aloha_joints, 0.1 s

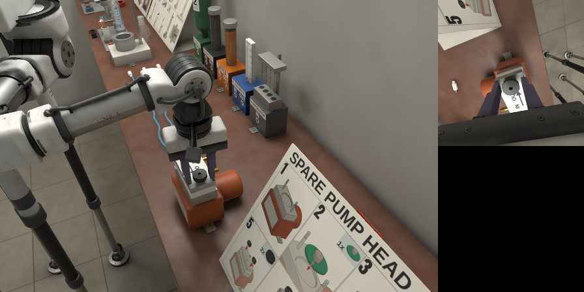R joints 98 93 -82 118 97 -96 -82, 570 -266 148, -1 1 -100, -98 -21 0, 38. Torso joints 628. Base. Camera 601 -773 662, 2 75 -66, 100 -7 -5
[1.713, 1.622, -1.432, 2.061, 1.694, -1.670, -1.429, 0.35, 0.628, 0.000, 0.000, 0.000]

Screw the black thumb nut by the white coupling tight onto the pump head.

[1.711, 1.610, -1.418, 2.060, 1.690, -1.686, -1.951, 0.35, 0.626, 0.000, 0.000, 0.000]
